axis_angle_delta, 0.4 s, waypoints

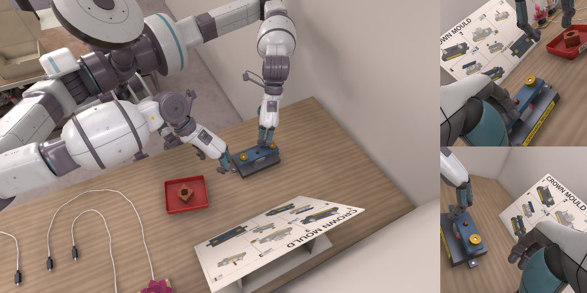R 621 48 144, 0 0 -100, 93 37 0, 52, tips 21 21 153, 34 94 154, 9 94 154. L 617 293 89, 0 0 -100, -80 61 0, 44, tips 21 -26 153, 33 -89 154, 10 -90 154. Base. Camera 945 -183 854, -42 34 -84, 61 79 2

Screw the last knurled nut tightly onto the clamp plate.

right position: 0.1 0.2 0.0; rotation: 0.01 0.55 -0.83 0.7; gripper: 5.3; thumb: 0.1 0.0 -0.1; index: 0.0 0.0 0.0; middle: 0.0 0.0 0.0
left position: 3.3 5.1 0.0; rotation: -0.70 0.37 0.61 0.6; gripper: 4.3; thumb: 0.0 0.0 0.0; index: 0.0 -0.2 0.1; middle: -0.1 0.0 0.0
base: 0.0 0.0 0.0
